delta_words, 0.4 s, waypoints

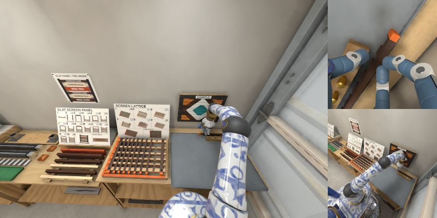R 340 682 615, 1 100 9, 4 -9 100, 15, tips 0 -29 147, 7 5 147, -7 5 147. Base. Camera 747, 0 60 80, 100 0 0

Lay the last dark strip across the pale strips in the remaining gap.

R right 1 tipaway 0 close 1t500500499i500501500m500500500 B499421499
